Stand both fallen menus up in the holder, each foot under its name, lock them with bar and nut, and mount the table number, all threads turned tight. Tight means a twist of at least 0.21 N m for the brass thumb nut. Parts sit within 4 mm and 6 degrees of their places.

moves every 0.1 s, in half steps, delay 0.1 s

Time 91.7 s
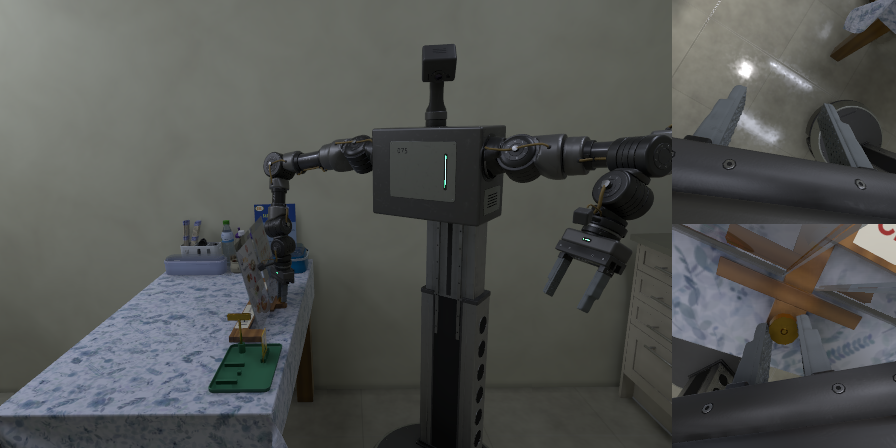C513 R440669655491600501453495588026e443541678 L601584439452586484469500595070e689520477

R500500500489614500500
R500500500493576501500
R500500500496532501500
hold
hold
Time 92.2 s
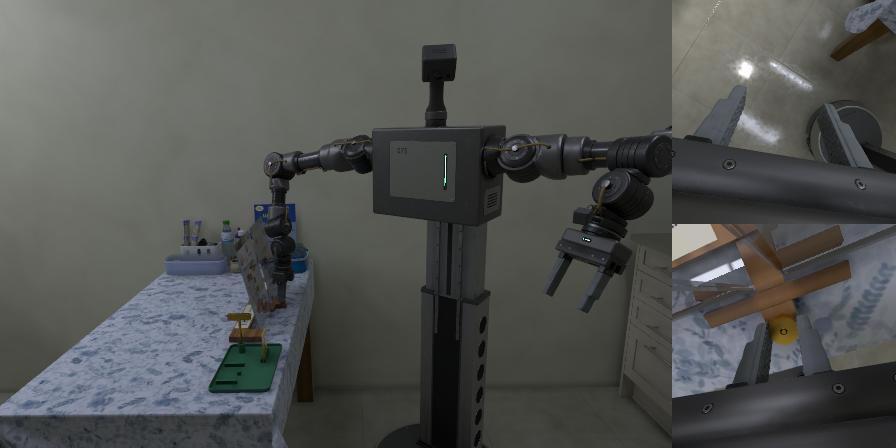C513 R440669655491600501515500599025e443541678 L601584439452586484469500595070e689520477

R500500500503454500510
R500500500507408499509
R500498500510380499500
R500498500510378499500
R500500500510376499500
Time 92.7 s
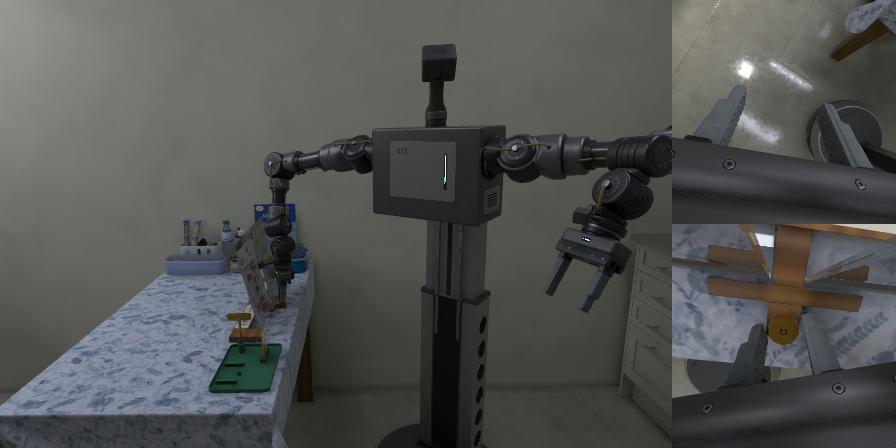C513 R440669655492600500468497595035e443541679 L601584439452586484469500595070e689520477

R500500500511378500500
R500500500511378500500
R500500500510378499500e494498494
R500500500510378499500
R499500499508376500500
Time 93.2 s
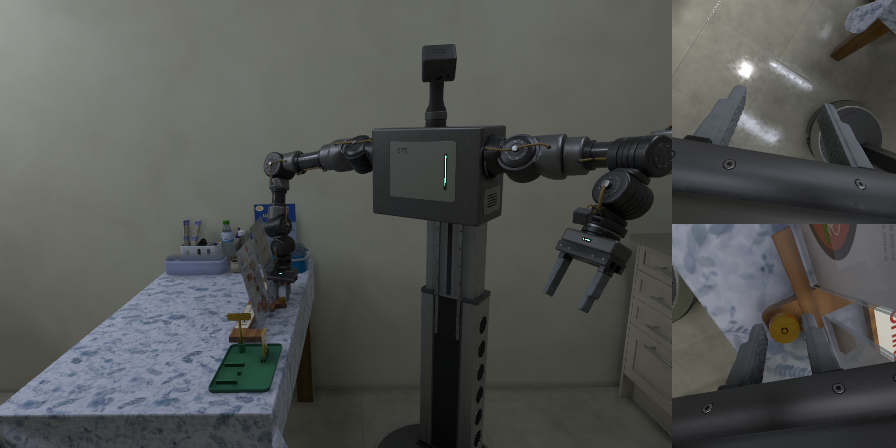C513 R440669656492600501402492520034e443541678 L601584439452586484469500595070e689520477

R501500501511378500500
R500500500508394500484
R500500500503470500500
R500500500494554500500
R500500500490608501500
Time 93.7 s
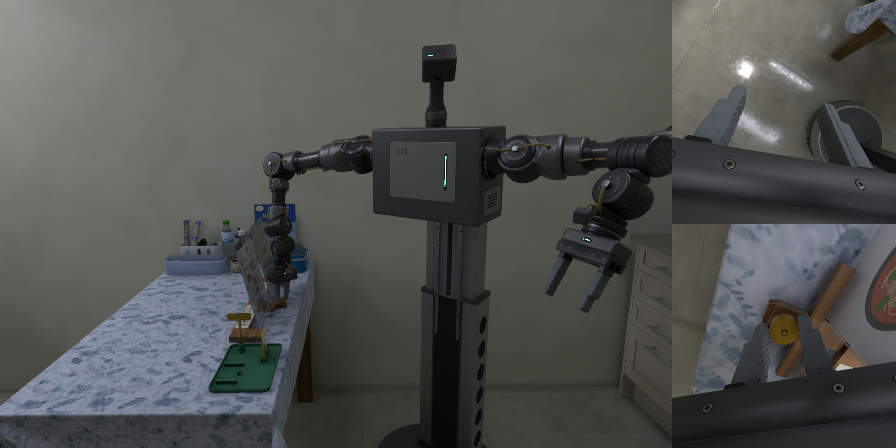C513 R440669655492600500416493446027e443541678 L601584439452586484469500595070e689520477

R500500500490622501500
R500500500490622501500
R500500500490624501500
R500500500490624501500
R500500500489622500500
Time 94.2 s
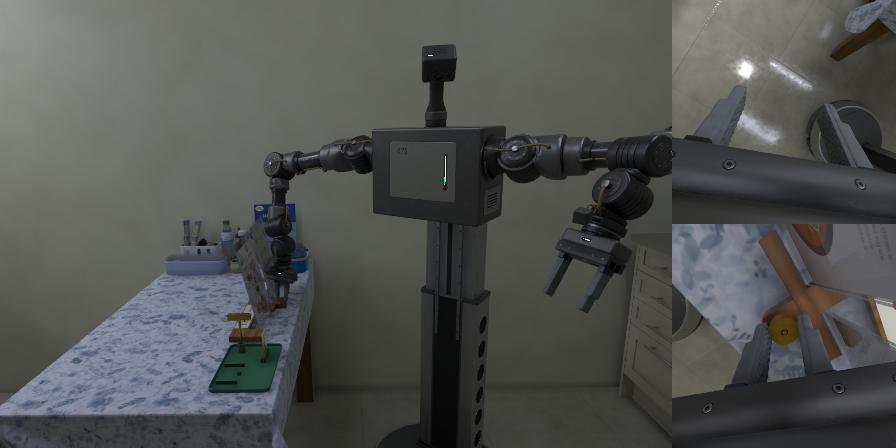C513 R440669655491600500411492544027e443541679 L601584439452586484469500595070e689520477

R500500500489620500500
R500500500489624500500e497498497
R500500500489622500500
R500500500490608501510
R500500500497530500508
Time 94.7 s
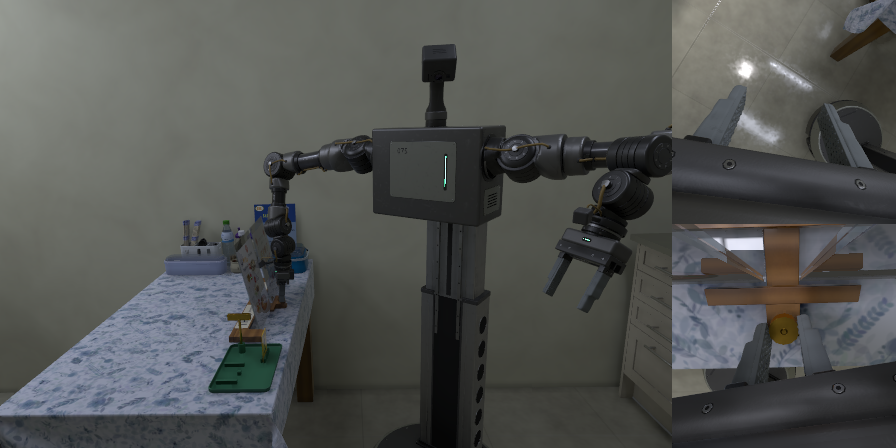C513 R440669655492600500492499600026e443541678 L601584439452586484469500595070e689520477

R500500500504446499500
R500500500508390500500
R500500500508378500500
R500500500511376500500
R500500500511376500500
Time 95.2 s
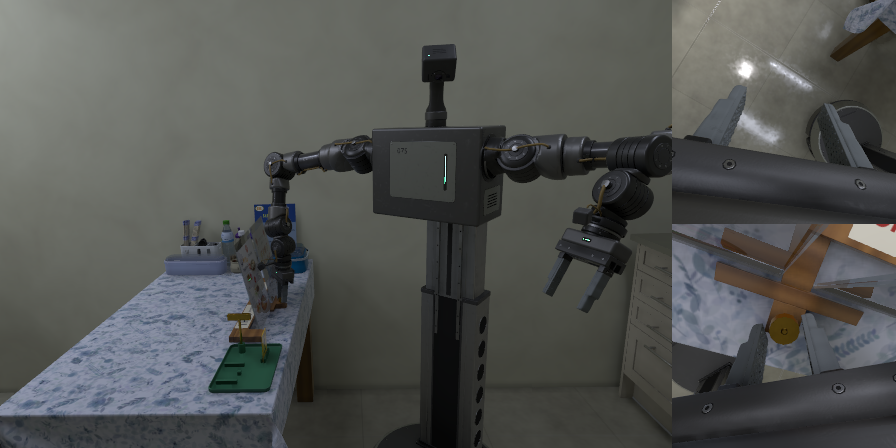C513 R440669655491600500450496586034e443541679 L601584439452586484469500595070e689520477

R500500500511376500500
R500500500510378499500
R500500500510376499500e496498496
R500500500511376500500
R500498500510376502500
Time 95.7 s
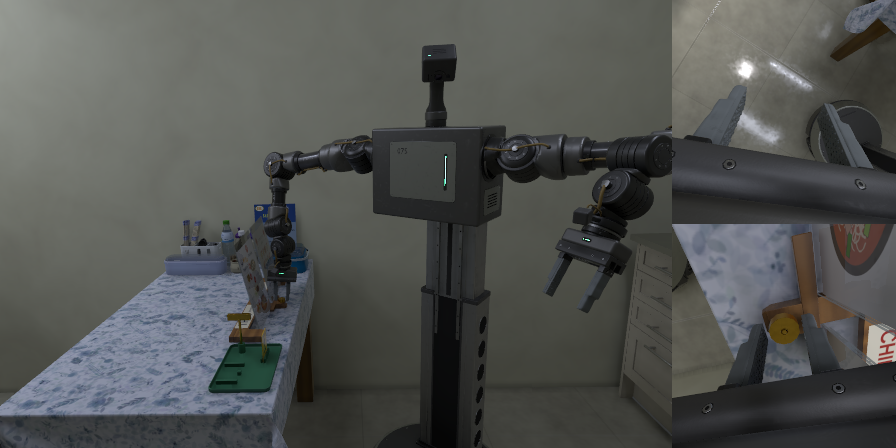C513 R440669655492600500401492489034e443541678 L601584439452586484469500595070e689520477

R501500501508392500484
R500500500503468500500
R499500499497548500500
R500500500492602500500
R500500500490614501500
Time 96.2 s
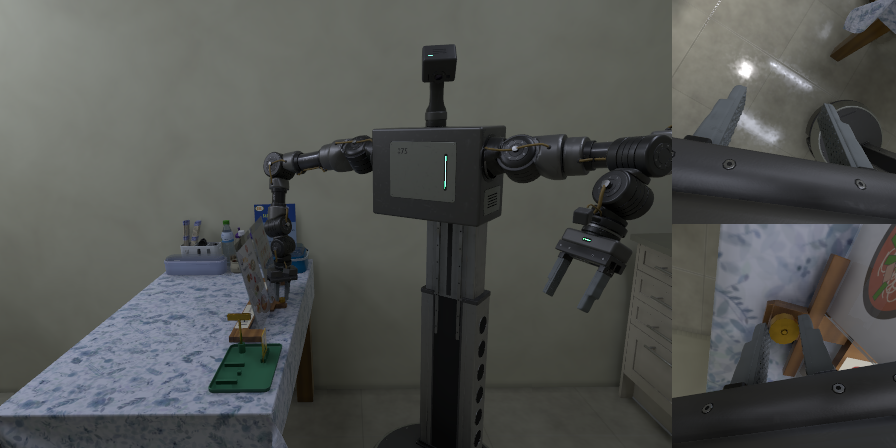C513 R440669655492600501409493459028e443541678 L601584439452586484469500595070e689520477

R500500500490618501500
R500500500490616501500
R500500500490616501500
R500500500490614501500
R500500500490616501500
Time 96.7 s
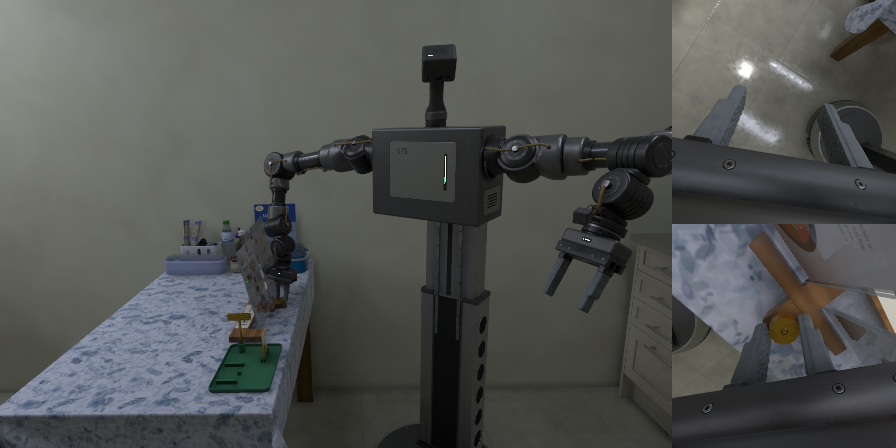C513 R440669655492600501415493553028e443541679 L601584439452586484469500595070e689520477

R500500500490608501500e496498496
R500500500493574501500
hold
hold
hold
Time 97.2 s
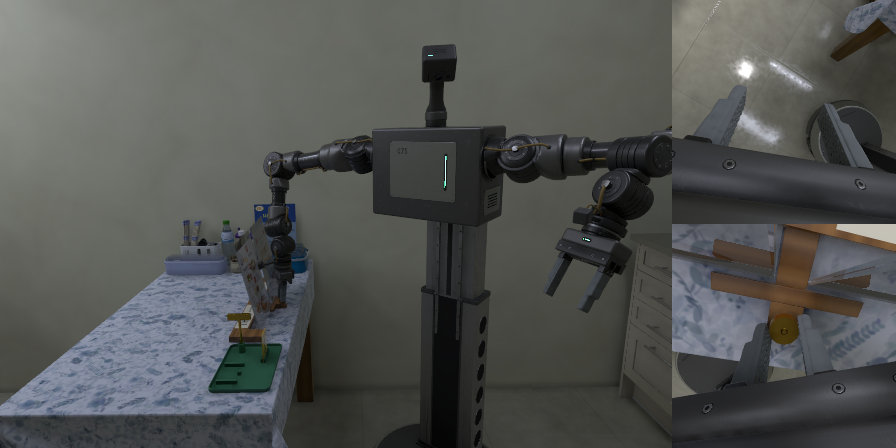C513 R440669655491600500461496592027e443540678 L601584439452586484469500595070e689520477

R500500500497536500500
R500500500494564500500
R501500501494558500500
hold
R500500500500504500490
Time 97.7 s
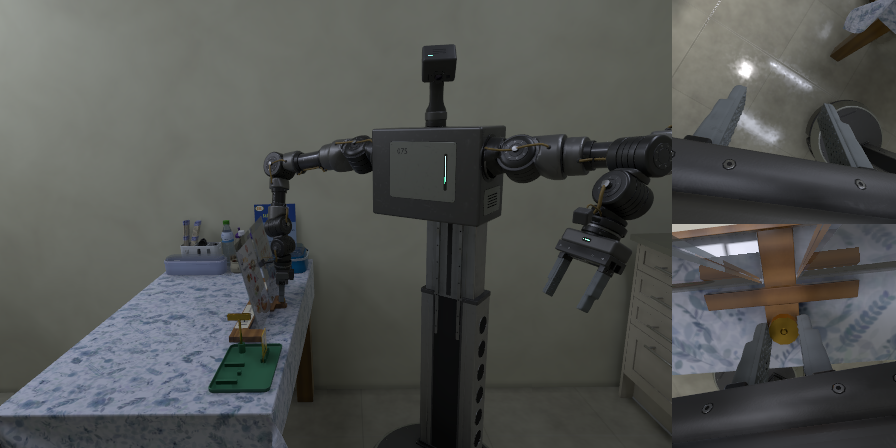C513 R440669655491600500491499600026e443540679 L601584439452586484469500595070e689520477

hold
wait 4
R500500500497526500500
R500500500497550500500
R500500500497544500500
hold
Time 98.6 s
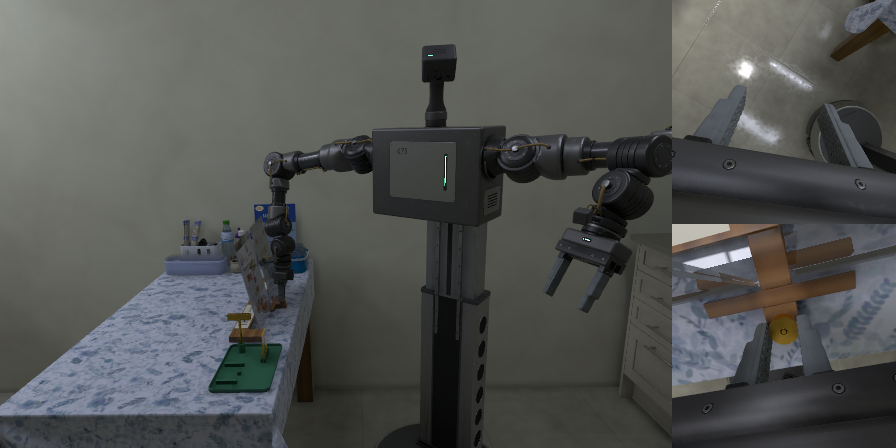C513 R440669655492600500506500600026e443541679 L601584439452586484469500595070e689520477

hold
hold
R500500500500502500512
hold
hold
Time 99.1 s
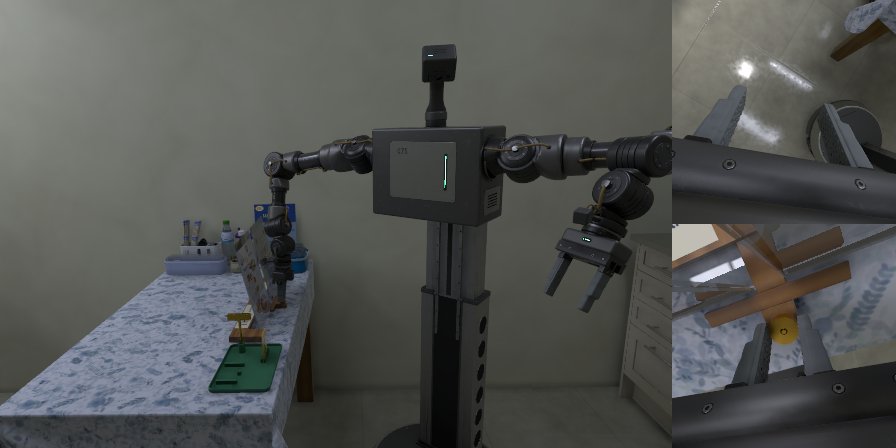C513 R440669655492600501515501599034e443541678 L601584439452586484469500595070e689520477

hold
R503488500
R504464499
R512446486499492501540
R526446461497480500540
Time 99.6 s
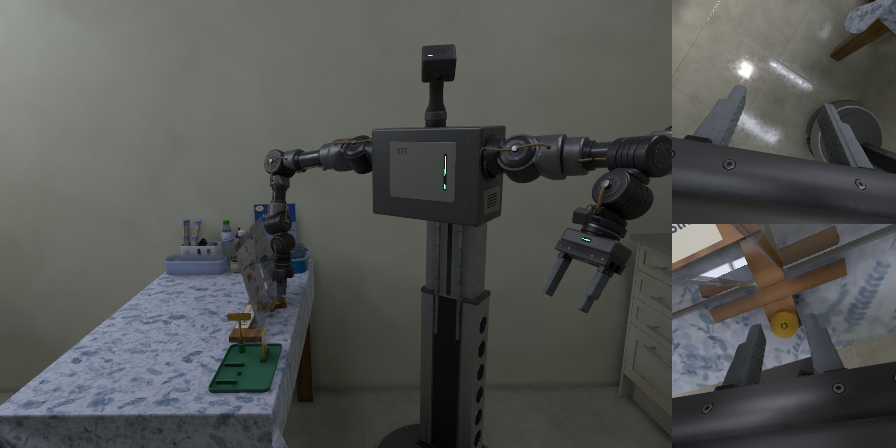C513 R440665655492600501515501599038e444539680 L601584439452586484469500595070e689520477

R539456437497468500540
R544466425497462500540
R544472419497458500528
R538474419497456500500
R530474419496458501500
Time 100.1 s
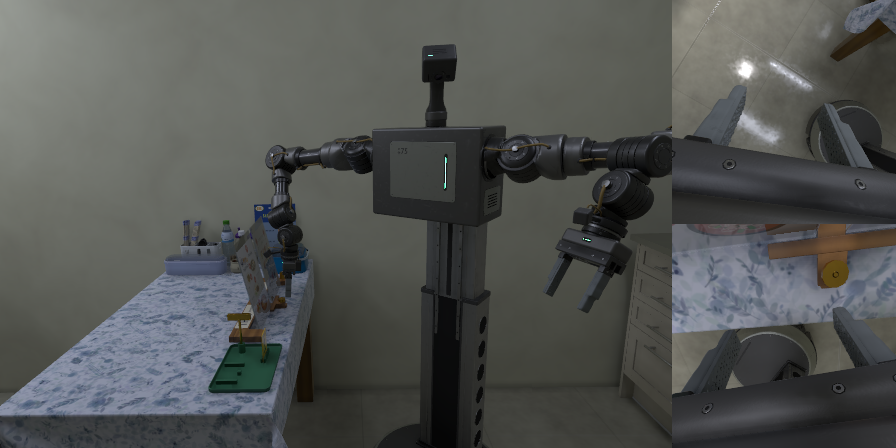C513 R450655639492600496486503599090e445536682 L601584439452586484469500595070e689520477

R521474418496458501500
R512474420497458503500
R500474417497456503500
R490474418497458503500
R483474419499460501500e471510447
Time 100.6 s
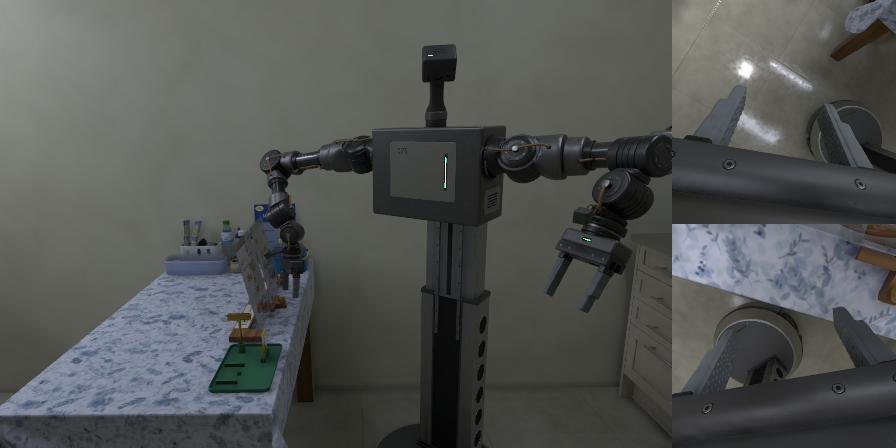C513 R453649619492599490452505587090e440540674 L601584439452586484469500595070e689520477

R479474418497458503500
R476474417498458504500
R480474419498458504500
R479474418497458503500
R475474422499458501500
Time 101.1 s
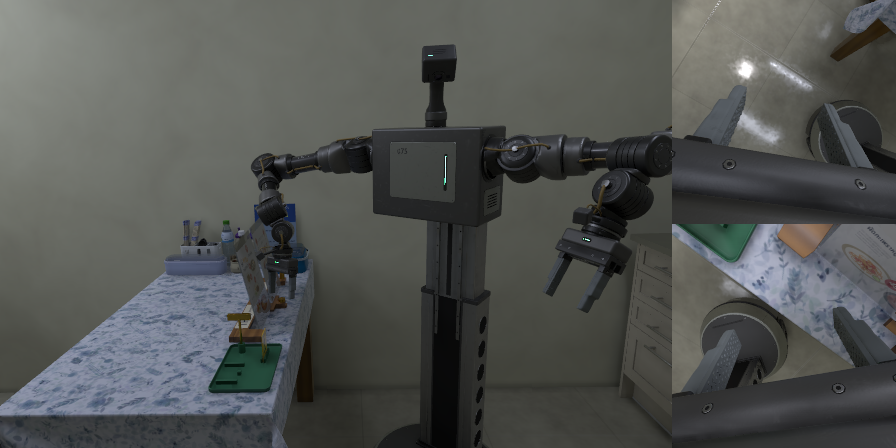C513 R448642599494599486424505565090e434542661 L601584439452586484469500595070e689520477

R468476423499458501500
R460478427500458503500
R452482433498458504500
R440486438500458503500e487492449
R428490445501458504500e487486449
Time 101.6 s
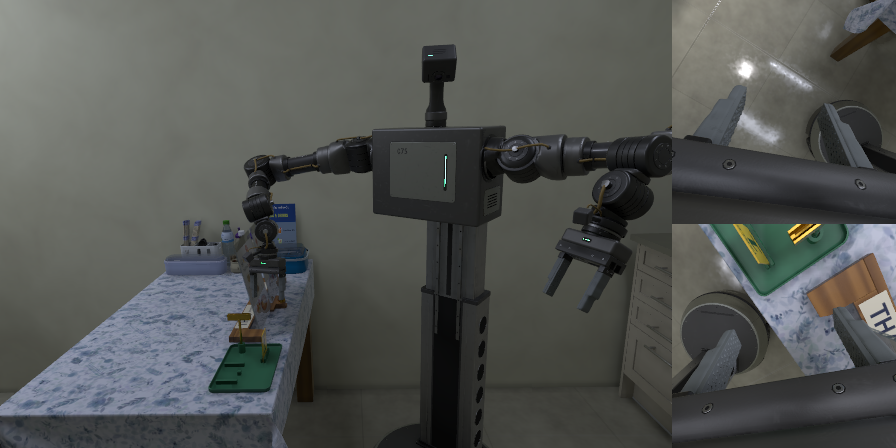C513 R438637581498599483406504533090e429542648 L601584439452586484469500595070e689520477

R422492450503460503500
R419492453503462503500
R433494462503468503500
R452496474501478504500
R475498485501486501500
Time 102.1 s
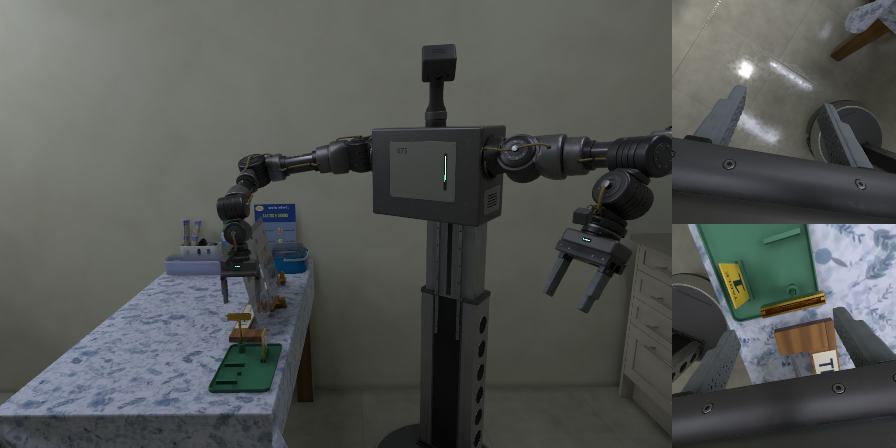C513 R420635569501599485400501502090e427540636 L601584439452586484469500595070e689520477

R489498494
hold
hold
hold
R504522502496504504500
R507542502493508504500
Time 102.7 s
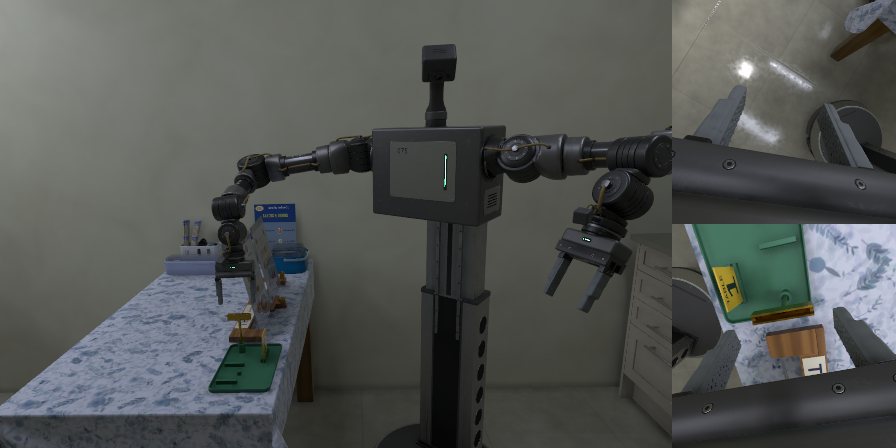C513 R418635568501599485400501498090e426540633 L601584439452586484469500595070e689520477

R507554502493508504500
R502550496
R500544494499502501500
R502536493
R500520497
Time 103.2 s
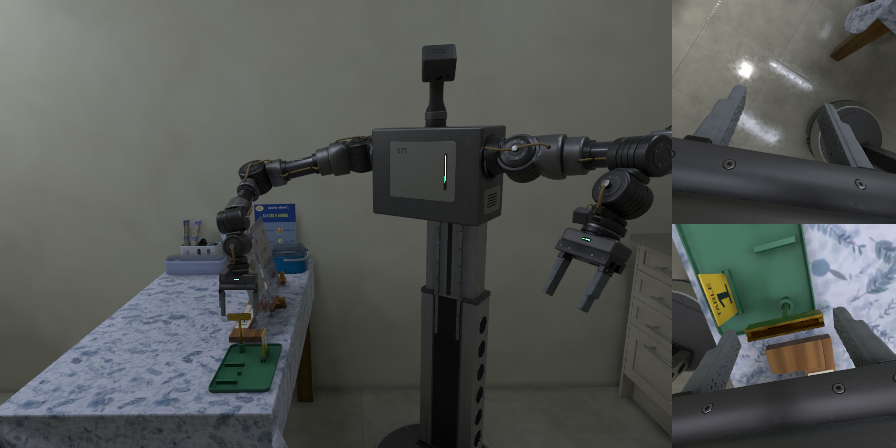C513 R419646568498598481400499503090e427546633 L601584439452586484469500595070e689520477

hold
R500500500
hold
R500500500500500500460
R500500500500500500460
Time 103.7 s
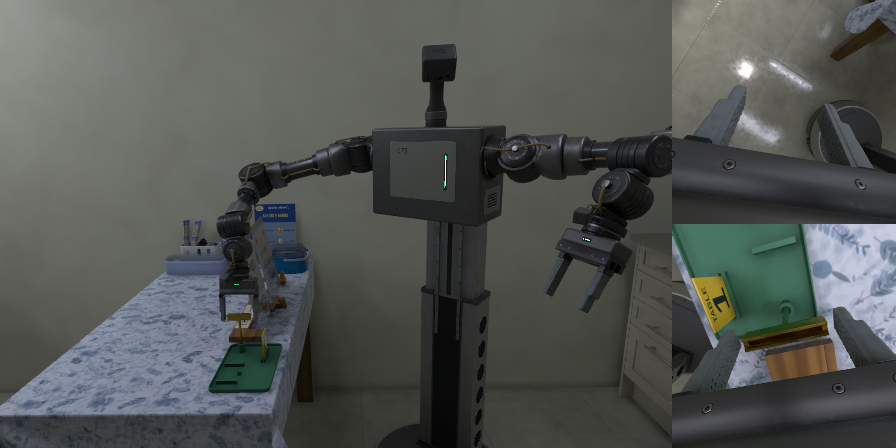C513 R419648567498598482400498503090e428548632 L601584439452586484469500595070e689520477

R500500500500500500460
R500498500500500500460
R500498500500500500490
R500498500500500500490
R500488500500500500490
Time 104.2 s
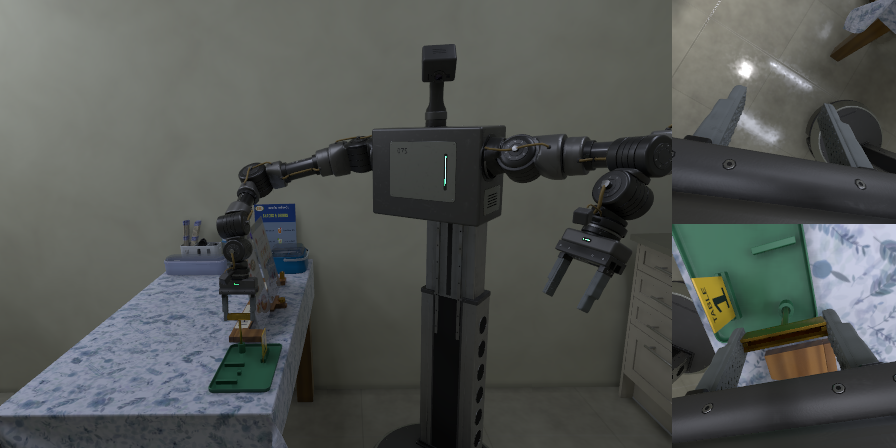C513 R419648567498598482400499503072e428548632 L601584439452586484469500595070e689520477

R500466500
R504446504
R513436510499504501500e495460524
R531444529499510501500e499464542
R554462553499518501500
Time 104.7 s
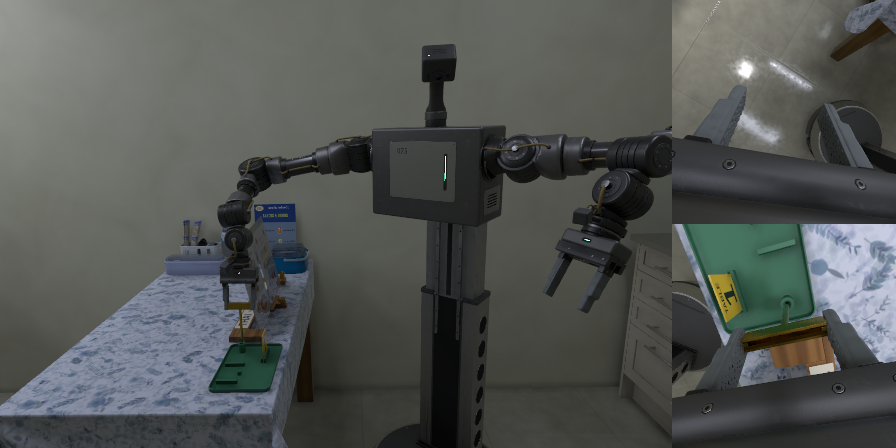C513 R420638568497598481400498505072e427543635 L601584439452586484469500595070e689520477

R572480575499524501500
R577486586497528503500
R572488595499530501500
R560488600500530500500
R543490608500530497500
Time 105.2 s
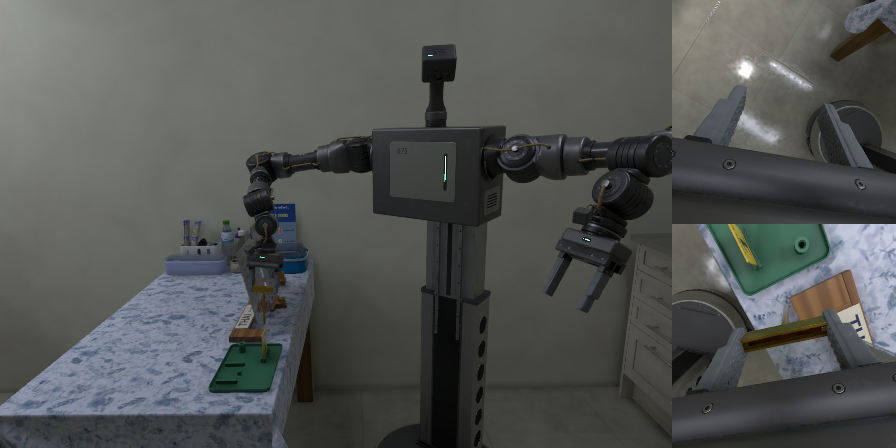C513 R437633588491598481404496527072e430540653 L601584439452586484469500595070e689520477

R526492614502532496500
R512492619502534496500
R502492620504532496500
R497494622504532496500
R495494619504532496500
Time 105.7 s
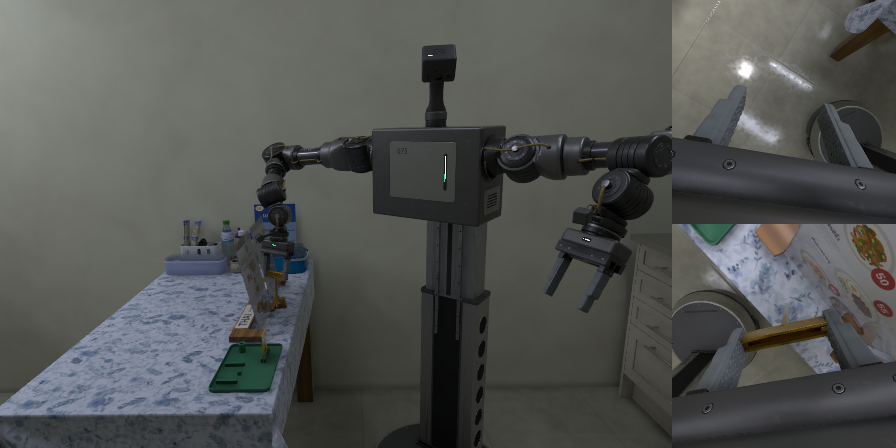C513 R442631616489598486414498552072e442533678 L601584439452586484469500595070e689520477

R493492620504534496500e573460585
R493492620503532494500e578462578
R495494619503532494500e578466569
R495494624504532496500
R495492622504534496500
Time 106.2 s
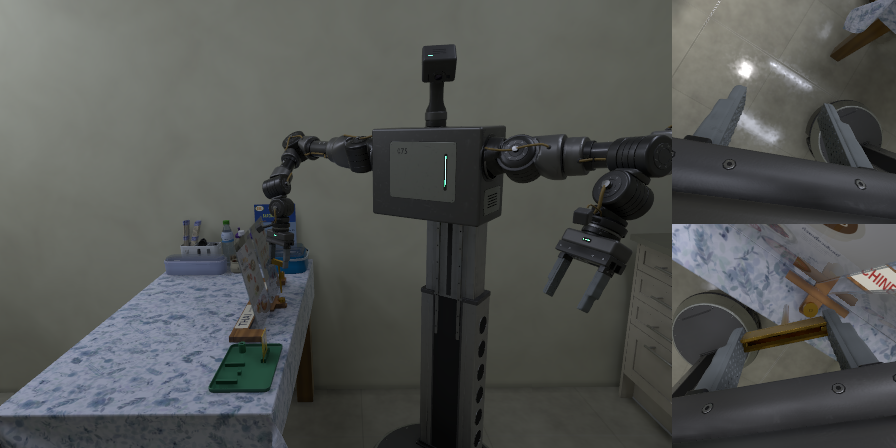C513 R441630646490599491432499573072e460524697 L601584439452586484469500595070e689520477

R495492622504534496500
R495492622504534496500
R495494622504532496500e562478532
R493494620503532497500
R492498619503532497500
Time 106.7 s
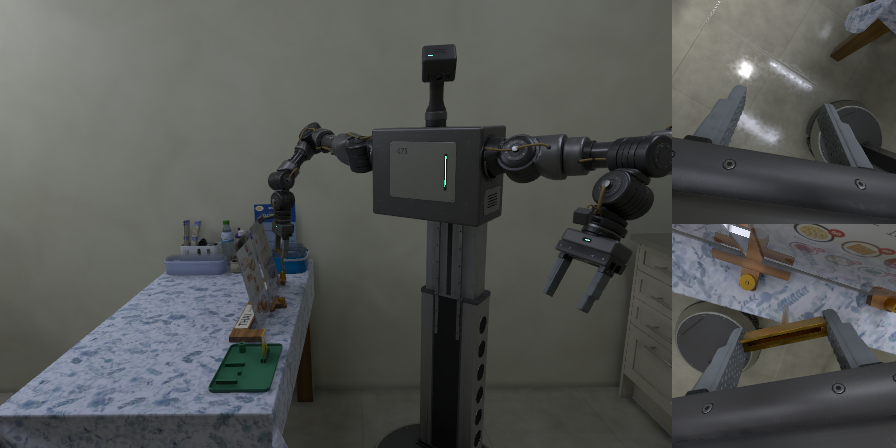C513 R439628675492600497455499589072e476516707 L601584439452586485469500595070e689520477

R489500619503532500500
R485506617500532503500
R482510617498532507500
R479516617498532510500
R478520613500530511500
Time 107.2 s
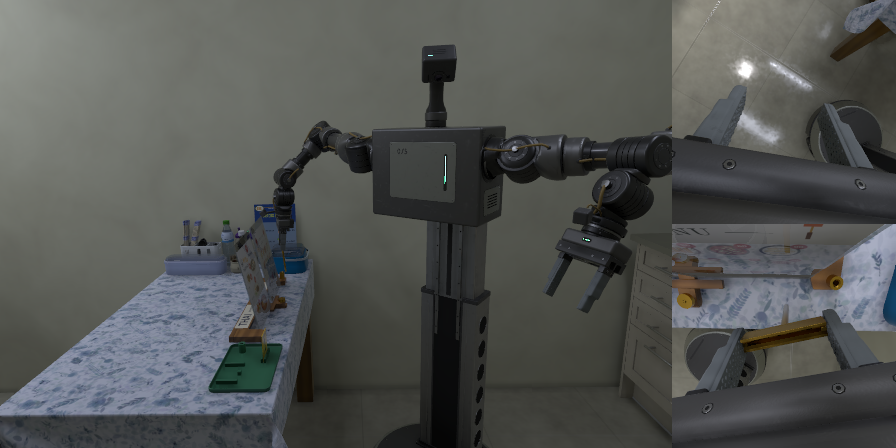C513 R436629705490599499481499598072e485514712 L601584439452586485469500595070e689520477

R477520606497530511500
R480516586498524510500
R486512561498518507500
R492506532500510506500
R497502514
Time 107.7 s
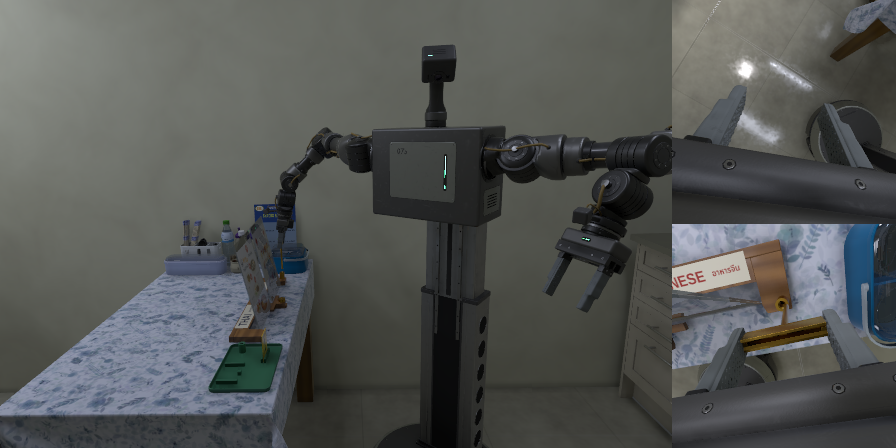C513 R432634726482598500502500600072e488521713 L601584439452586484469500595070e689520477

hold
hold
hold
R499502490500500497500
R500504483
R500506477
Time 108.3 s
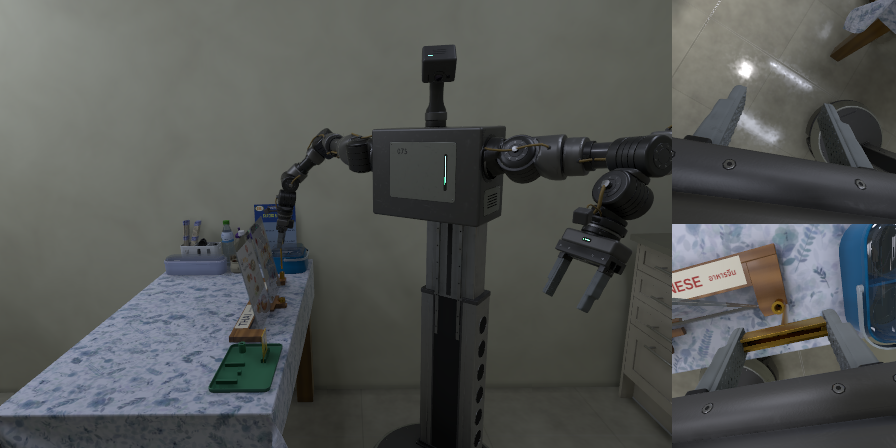C513 R431634727481598500503500600072e489522714 L601584439452586484469500595070e689520477

R502506482501500499500
R502508487
R502510496
R500512500
R499512501
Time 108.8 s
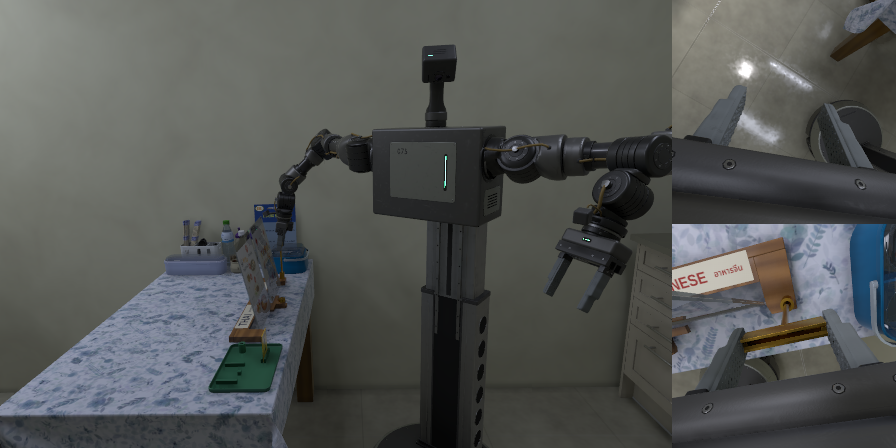C513 R432636723483598501503499600072e487523713 L601584439452586484469500595070e689520477

R500508500
hold
hold
R500512500
R500524500
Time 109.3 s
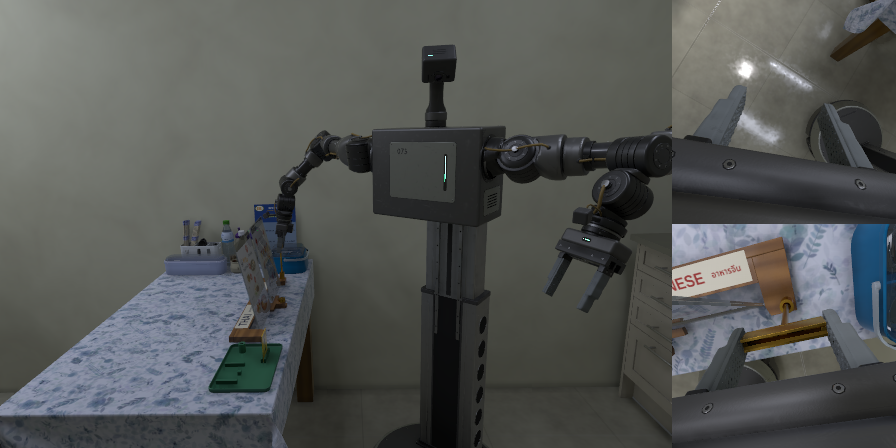C513 R431638723482598501503499600072e487524713 L601584439452586484469500595070e689520477

R499530499
R499528499
R500520500
R501510499
R501502499
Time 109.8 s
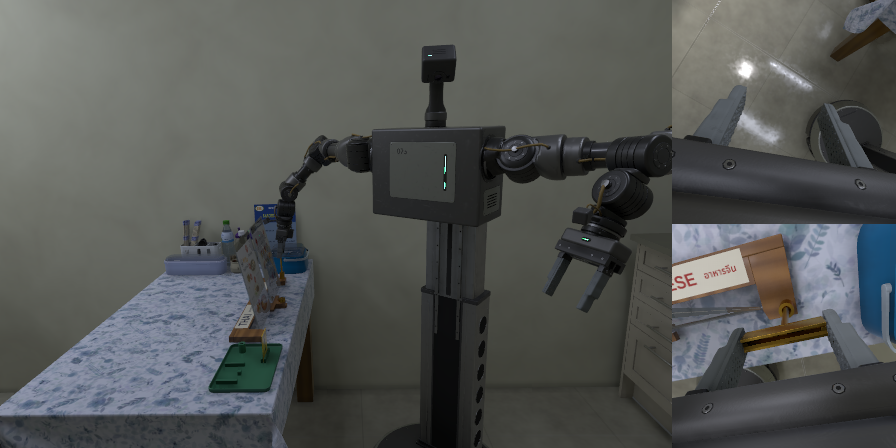C513 R431644723483598501503499600072e485529712 L601584439452586484469500595070e689520477

hold
R500500500499500499500
hold
hold
hold
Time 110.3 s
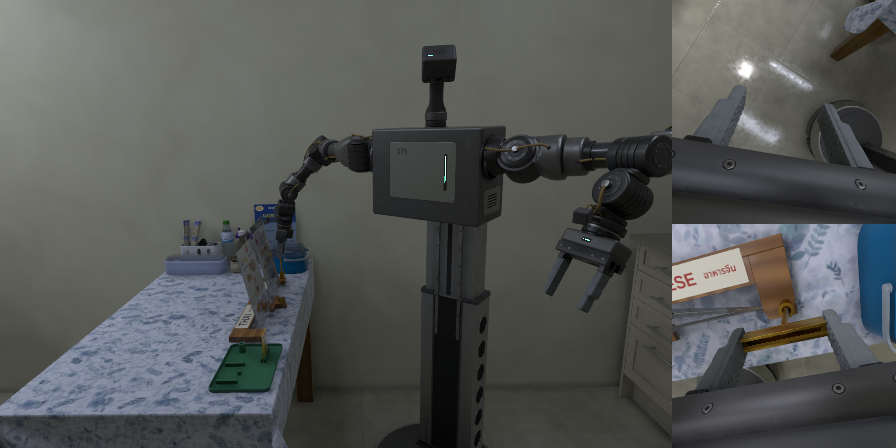C513 R431644723483599501503499600072e485529712 L601584439452586484469500595070e689520477

R501502499500500500518
hold
hold
hold
hold
hold
